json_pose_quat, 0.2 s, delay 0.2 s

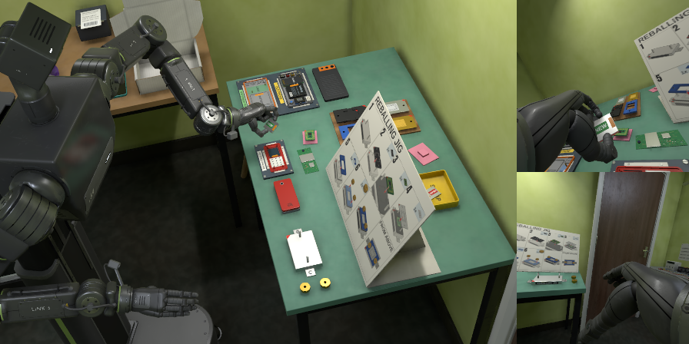R 302 -150 111, 52 50 -69, 85 -29 43, 81, tips 13 -10 103, 18 89 104, 3 90 105, -11 90 102, -24 88 86. L 438 430 119, 57 15 -81, -56 -65 -51, 18, tips 14 -18 91, 14 -59 92, 5 -38 52, -8 -35 47, -18 -35 43. Base. Camera 752 -913 1404, -18 66 -73, 98 16 -10
{"right": {"position": [0.302, -0.150, 0.111], "rotation": [0.024, -0.703, -0.594, -0.390], "gripper": 0.081, "thumb": [0.013, -0.010, 0.103], "index": [0.018, 0.089, 0.104], "middle": [0.003, 0.090, 0.105], "ring": [-0.011, 0.090, 0.102], "little": [-0.024, 0.088, 0.086]}, "left": {"position": [0.438, 0.430, 0.119], "rotation": [0.187, -0.876, 0.371, -0.245], "gripper": 0.018, "thumb": [0.014, -0.018, 0.091], "index": [0.014, -0.059, 0.092], "middle": [0.005, -0.038, 0.052], "ring": [-0.008, -0.035, 0.047], "little": [-0.018, -0.035, 0.043]}, "base": [0.000, 0.000, 0.000]}

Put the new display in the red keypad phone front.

{"left": {"position": [0.454, 0.436, 0.105], "rotation": [0.128, -0.875, 0.415, -0.214], "gripper": 0.003, "thumb": [0.014, -0.026, 0.089], "index": [0.015, -0.052, 0.089], "little": [-0.018, -0.034, 0.044]}}
